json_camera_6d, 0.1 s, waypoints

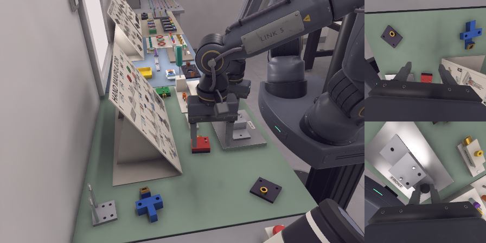R 169 -34 935, 4 83 56, -91 -20 37, 24. L 72 49 664, 4 82 56, -100 5 0, 72. Base. Camera 1323, -4 -83 -56
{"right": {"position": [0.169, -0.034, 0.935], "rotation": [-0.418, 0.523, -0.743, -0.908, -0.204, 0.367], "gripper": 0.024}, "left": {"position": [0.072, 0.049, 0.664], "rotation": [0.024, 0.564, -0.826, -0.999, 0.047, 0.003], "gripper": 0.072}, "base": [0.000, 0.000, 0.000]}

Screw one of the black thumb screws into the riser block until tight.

{"right": {"position": [0.169, -0.035, 0.934], "rotation": [-0.424, 0.522, -0.740, -0.905, -0.207, 0.372], "gripper": 0.032}, "left": {"position": [0.072, 0.048, 0.665], "rotation": [0.025, 0.569, -0.822, -0.999, 0.046, 0.002], "gripper": 0.072}, "base": [0.001, 0.000, 0.000]}
